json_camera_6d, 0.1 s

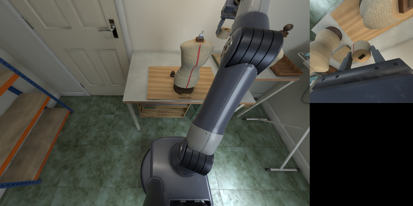R 355 -362 546, 6 34 94, -96 -23 14, 56. Base. Camera 664, 0 -53 -85
{"arm": {"position": [0.355, -0.362, 0.546], "rotation": [-0.262, 0.914, -0.311, -0.963, -0.228, 0.140], "gripper": 0.056}, "base": [0.000, 0.000, 0.000]}

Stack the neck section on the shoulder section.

{"arm": {"position": [0.322, -0.363, 0.501], "rotation": [-0.358, 0.886, -0.294, -0.930, -0.312, 0.193], "gripper": 0.046}, "base": [0.000, 0.000, 0.000]}
